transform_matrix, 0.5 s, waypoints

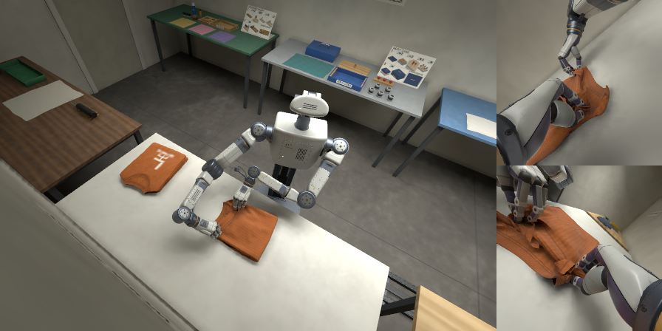R 588 -327 27, -3 31 -95, 1 95 31, 5, tips 15 36 124, 20 57 126, 2 56 126, -13 48 122, -27 50 110. L 405 -263 26, 31 -10 -94, -90 29 -33, 2, tips 14 -39 124, 22 -53 126, 4 -59 124, -13 -53 122, -27 -52 109. Base. Camera 1034 -132 1183, -63 -9 -77, -22 97 7
right matrix: -1.000 0.005 -0.030 0.588 -0.004 0.952 0.305 -0.327 0.031 0.305 -0.952 0.027; gripper: 0.005; thumb: 0.015 0.036 0.124; index: 0.020 0.057 0.126; middle: 0.002 0.056 0.126; ring: -0.013 0.048 0.122; little: -0.027 0.050 0.110
left matrix: -0.304 -0.900 0.312 0.405 -0.953 0.287 -0.101 -0.263 0.001 -0.328 -0.945 0.026; gripper: 0.002; thumb: 0.014 -0.039 0.124; index: 0.022 -0.053 0.126; middle: 0.004 -0.059 0.124; ring: -0.013 -0.053 0.122; little: -0.027 -0.052 0.109
base: 0.000 0.000 0.000

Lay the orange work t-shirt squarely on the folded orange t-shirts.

right matrix: -0.996 0.085 0.003 0.590 0.082 0.957 0.279 -0.321 0.021 0.279 -0.960 0.063; gripper: 0.000; thumb: 0.020 0.074 0.104; index: 0.019 0.033 0.115; middle: 0.005 0.042 0.119; ring: -0.013 0.047 0.122; little: -0.027 0.049 0.110
left matrix: -0.392 -0.877 0.276 0.407 -0.920 0.373 -0.120 -0.255 0.002 -0.301 -0.954 0.061; gripper: 0.000; thumb: 0.020 -0.075 0.104; index: 0.019 -0.026 0.113; middle: 0.004 -0.054 0.121; ring: -0.012 -0.050 0.121
